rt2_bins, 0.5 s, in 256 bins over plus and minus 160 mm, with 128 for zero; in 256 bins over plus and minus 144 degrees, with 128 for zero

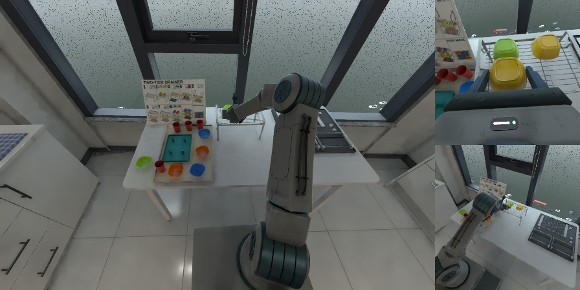R 772 20 186, 78 -3 -62, -3 -100 1, 81. Base. Camera 2 146 791, 66 -4 -75, -6 -100 0

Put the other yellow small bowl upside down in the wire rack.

0 131 129 120 128 128 128 73 128 128 128
